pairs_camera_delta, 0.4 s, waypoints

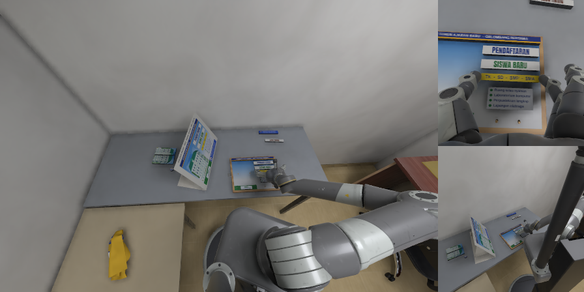R 318 165 1019, -4 -7 100, 100 -4 3, 122, tips 0 -75 176, 30 110 168, 0 70 178, -30 110 167. Base. Camera 989, 0 -56 -83

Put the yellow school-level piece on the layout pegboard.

position x=-1 y=+5 z=+5 grip=-15 thumb thumb_x=+0 thumb_y=+4 thumb_z=+1 index index_x=+0 index_y=+0 index_z=+0 middle middle_x=+0 middle_y=-4 middle_z=+1 ring ring_x=+0 ring_y=+0 ring_z=+0 | base forward=+0 left=+0 turn_left=+0.0
